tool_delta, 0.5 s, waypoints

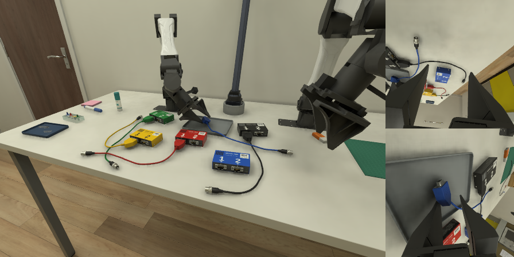R 41 300 700, 65 71 -26, 71 -69 -13, 37. L 305 217 383, -40 91 10, -24 0 -97, 75. Camera 1138, -1 44 90, 100 2 0

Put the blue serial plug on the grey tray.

R498508463501500500500 L500500500
